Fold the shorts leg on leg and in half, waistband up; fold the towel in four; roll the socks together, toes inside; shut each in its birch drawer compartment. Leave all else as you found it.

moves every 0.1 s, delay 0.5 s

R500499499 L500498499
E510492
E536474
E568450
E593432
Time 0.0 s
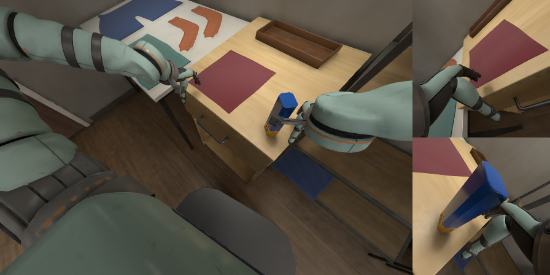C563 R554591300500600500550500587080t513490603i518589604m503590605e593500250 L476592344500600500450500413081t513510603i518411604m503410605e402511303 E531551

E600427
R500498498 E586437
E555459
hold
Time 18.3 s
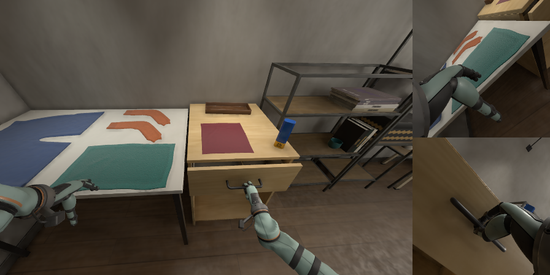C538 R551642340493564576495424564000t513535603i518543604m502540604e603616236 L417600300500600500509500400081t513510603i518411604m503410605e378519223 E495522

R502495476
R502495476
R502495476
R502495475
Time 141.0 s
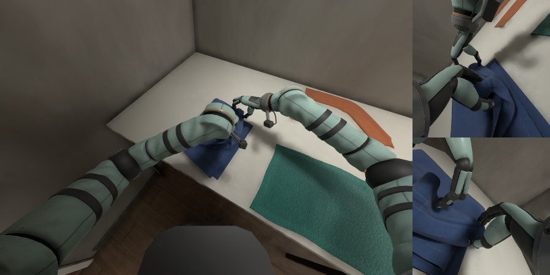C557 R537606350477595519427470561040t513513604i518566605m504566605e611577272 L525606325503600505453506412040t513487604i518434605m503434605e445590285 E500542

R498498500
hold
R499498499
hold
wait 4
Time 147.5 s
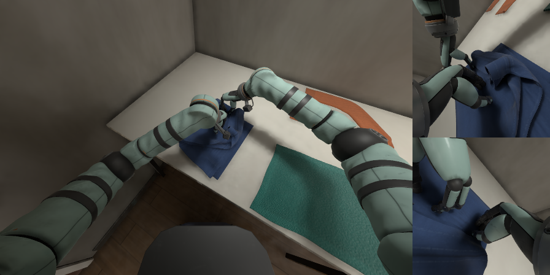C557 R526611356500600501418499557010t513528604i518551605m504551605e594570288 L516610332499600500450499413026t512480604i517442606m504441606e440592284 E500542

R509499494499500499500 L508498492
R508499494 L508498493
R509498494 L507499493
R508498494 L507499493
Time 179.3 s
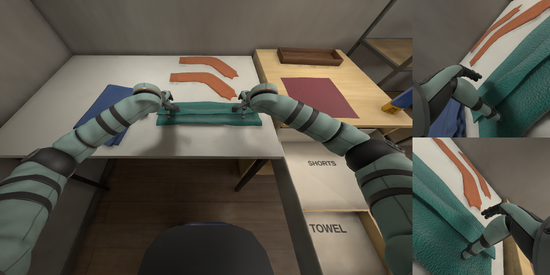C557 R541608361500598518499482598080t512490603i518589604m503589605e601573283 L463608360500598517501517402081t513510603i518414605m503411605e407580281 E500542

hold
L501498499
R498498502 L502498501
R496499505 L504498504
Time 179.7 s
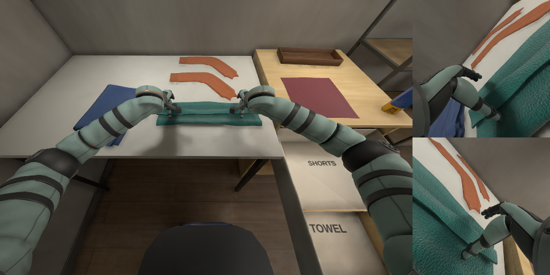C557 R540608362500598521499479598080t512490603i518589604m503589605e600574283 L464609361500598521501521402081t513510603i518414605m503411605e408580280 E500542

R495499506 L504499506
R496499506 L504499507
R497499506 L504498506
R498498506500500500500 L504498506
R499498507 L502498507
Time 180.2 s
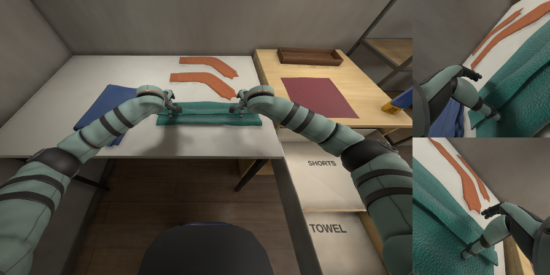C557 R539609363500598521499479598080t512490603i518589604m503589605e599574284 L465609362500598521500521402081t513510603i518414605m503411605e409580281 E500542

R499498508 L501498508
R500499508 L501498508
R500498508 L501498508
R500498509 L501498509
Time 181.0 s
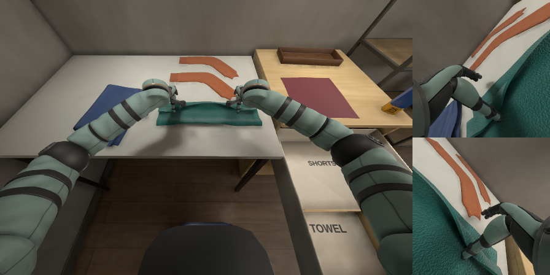C557 R538609370500598521499479598080t512490603i518589604m503589605e593573287 L467609370500598521500521402081t513511603i518414605m503411605e414579285 E500542

R500498510 L501498509
R500498509 L500498509
R500497509 L500498509
R500497509 L500498509
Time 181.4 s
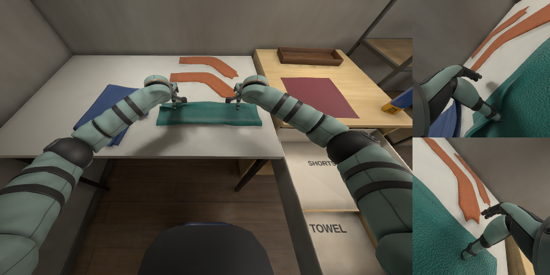C557 R538609375500598521499479598080t512490603i518589604m503589605e591572289 L468609375500598521500521402081t513511603i518414605m503411605e417577287 E500542

R500498508 L500498509
R500498507 L500497508
R500497507 L500496507
R500496507 L500495506
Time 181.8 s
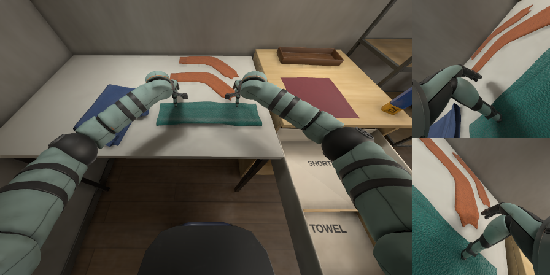C557 R538609380500598521499479598080t512490603i518589604m503589605e587571291 L468609379500598521500521402081t513511603i518414605m503411605e420576289 E500542

R500495507 L500495506
R500494506 L500494506
R500493505 L500494506
R500493505 L500494506
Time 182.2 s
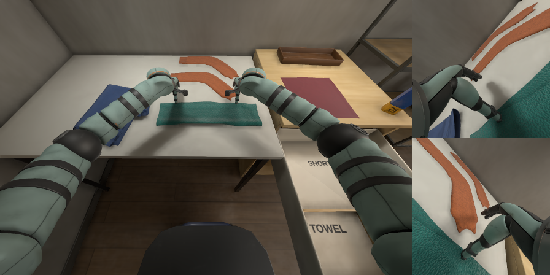C557 R538608384500598521499479598080t512490603i518589604m503589605e584570292 L468608383500598521500521402081t513511603i518414605m503411605e423574291 E500542

R500494505 L500494505
L500495502
hold
hold
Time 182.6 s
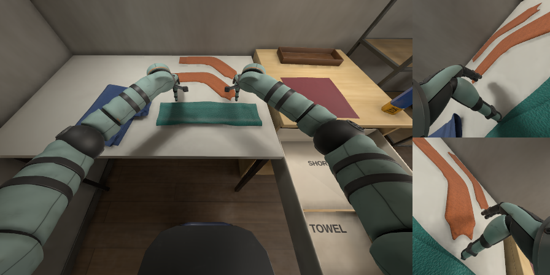C557 R538607387500598521499479598080t512490603i518589604m503589605e582568294 L468607387500598521500521402081t513511603i518414605m503411605e426572293 E500542

R500498499
Re497496502
hold
hold
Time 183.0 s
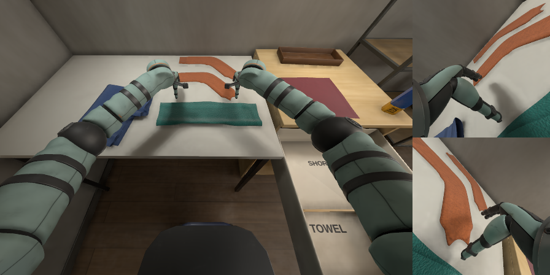C557 R538606389500598521499479598080t512490603i518589604m503589605e580567295 L468605389500598521500521402081t513511603i518414605m503411605e427571293 E500542

hold
hold
L500498498
R501497498
L500498498
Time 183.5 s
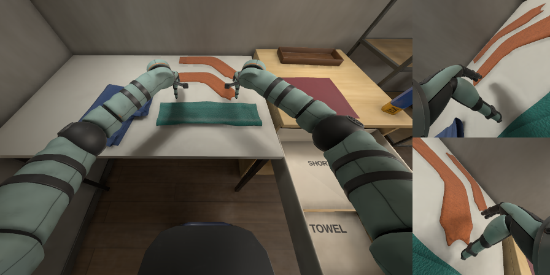C557 R538606389500598521499479598080t512490603i518589604m503589605e580566295 L468605388500598521500521402081t513511603i518414605m503411605e427571293 E500542

R500498498
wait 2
B503500500
B513500500
B527500501
B538500501
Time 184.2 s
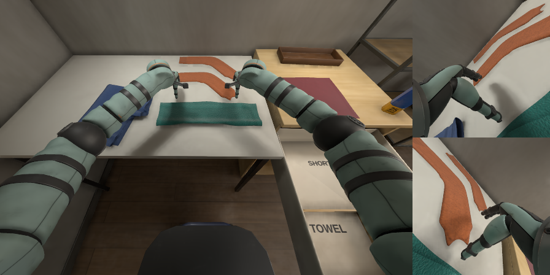C557 R538605389500598521499479598080t512490603i518589604m503589605e581566295 L468605388500598521500521402081t513511603i518414605m503411605e427571293 E500542

B543500501
B542500501
B536500501
B525500501
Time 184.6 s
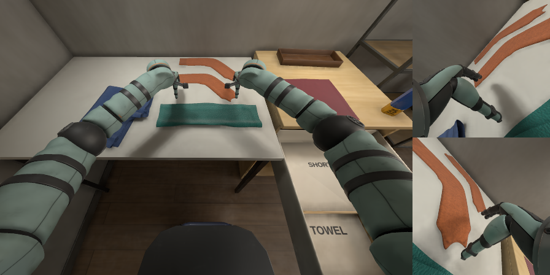C557 R538605390500598521499479598080t512490603i518589604m503589605e580567298 L468605390500598522500522402081t513511603i518414605m503411605e427571296 E500542

B511500500
hold
hold
hold
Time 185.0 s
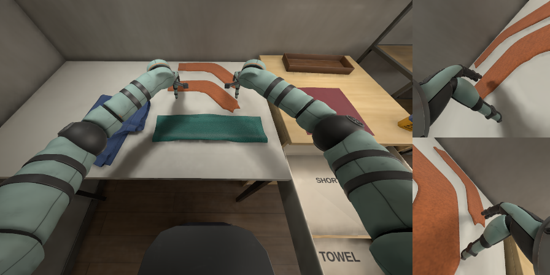C558 R538606388500598520499480598080t512490603i518589604m503589605e581566293 L468606388500598520501520402081t513511603i518414605m503411605e427570292 E500542

hold
hold
hold
hold
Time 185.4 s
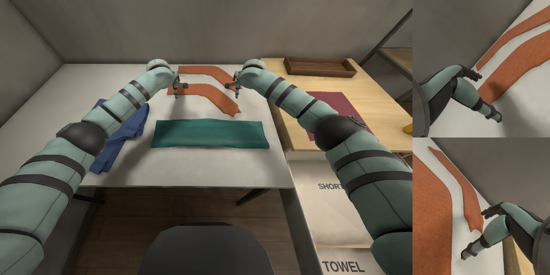C557 R538605389500598521499479598080t512490603i518589604m503589605e581566295 L468605388500598521500521402081t513511603i518414605m503411605e426571294 E500542

hold
hold
R502495493499495500500t500502501i500498501m500497501 L494494495t500494501i500501500m500502500
R503491488499491499500t500507501i500492501m500492500 L489489491499500500500t500488501i500506500m500508500
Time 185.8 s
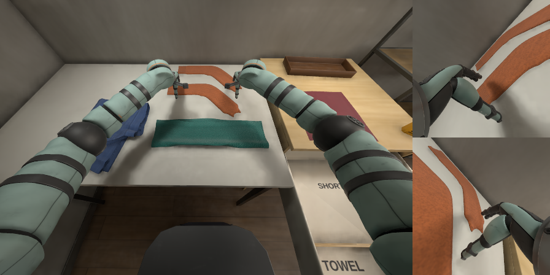C557 R538606389500598521499479598080t512490603i518589604m503589605e581566294 L468606388500598521500521402081t513511603i518414605m503411605e427571293 E500542

R504489485498489499500t500511501i500488501m500488500 L487486489t500484501i500509500m500512500
R504489485498489500500t500512501i500488500m500489500 L486486489499500500500t500487500m500512500
R504489486498488500500i500489500m500488500 L486487490498500500500t500489500i500508499m500512500
R504490486498488500500t500506499i500495500m500490500 L486488490498500500500t500494500i500509500m500511500
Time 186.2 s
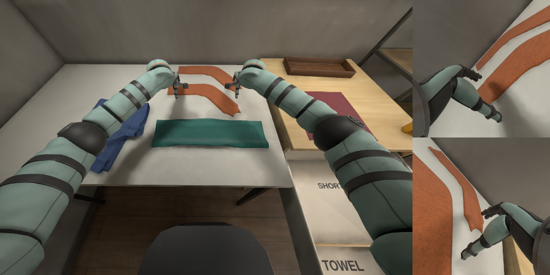C557 R538605388500598520497480598080t512490603i518589604m503589605e582566294 L467605388500598521501521402081t513510603i518415606m503411605e426571293 E500542

R504491484498488500500t500503498i500495500m500495500 L484488490498500500500t500493500i500502500m500502500
R504491483497488499500t500506499i500496500m500496500 L484488489t500484498i500507499m500503499
R504492483497487499500i500493499m500496499 L484488488498500500500t500499500i500502500m500503500
R505493483498486500500t500501500i500499500m500498500 L482488489t500493499i500506499m500505499
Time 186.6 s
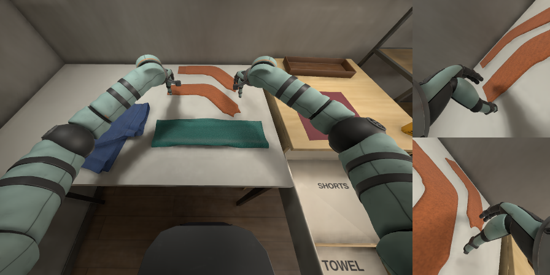C557 R540601382497598518479482596060t512503606i518575605m503576605e591564292 L461599384500598519500519402056t513493604i518425606m503424605e419570291 E500542

R505494483498486500500t500504500i500497500m500498500 L481489489498500500500t500507500i501500500m500502500
R505495481497486499500t500501500i500502500m500501500 L481490488t500505500i500499500
R505497480497486499500i500501500m500501500 L480491488499500500500
R504497479498485499500 L480492488498500500500i500499500
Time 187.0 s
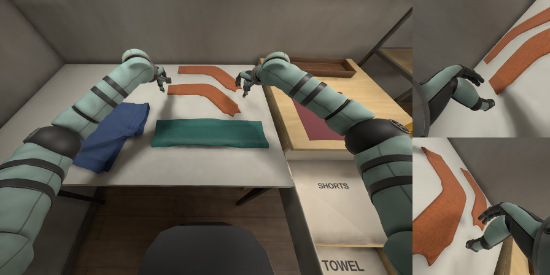C557 R541598375496599513461486591048t512508604i518568605m503569605e598563289 L454595379500599517500517401038t513482604i518432605m503430605e412569288 E500542

R505498478499485499500 L479492489
R506500477499485499500 L478493489
R506500475499485499500 L478493488499500500500
R506501474499484499500 L478492488
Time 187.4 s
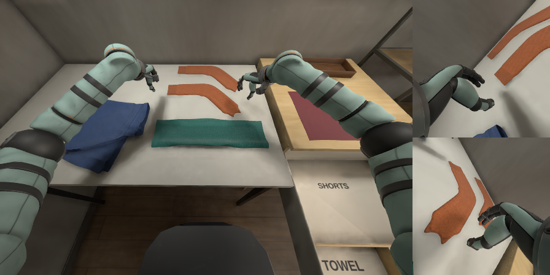C557 R544596367494599509442489581045t513510604i518568605m503568605e604562286 L445591374500599515500515401043t513488604i518432605m503432605e404567284 E500542

R506502474498484499500 L478493488
R506501475498485499500 L478494489499500500500
R506502476499486499500 L478495489
R506503477499486499500 L478494489499500500500
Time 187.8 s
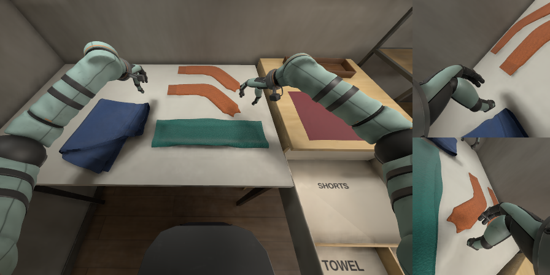C557 R546596357494600507425491566046t513510604i518568605m503568605e610562281 L436588370500599513500513401044t513489604i518432605m503432605e397566280 E500542

R505503479499486499500 L479494490
R504503480499486499500 L479495490499500500500
R503503483499487499500 L479496491
R503504485499487499500 L480496491499500501500
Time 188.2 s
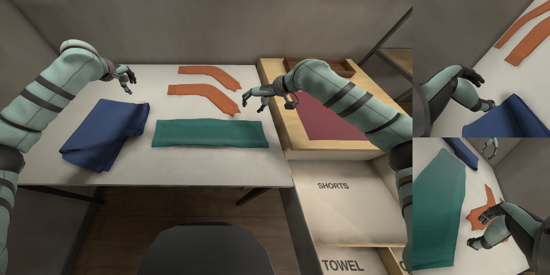C557 R549598347494600504412493547046t513510604i518568605m503568605e615562276 L426586365500599512500512401044t513489604i518432605m503432605e390564274 E500542

R502504487499487499500 L481496491
R501504489499488499500 L481497491499500500500
R501506491499490499500 L481497491
R501508492499491499500 L481497492
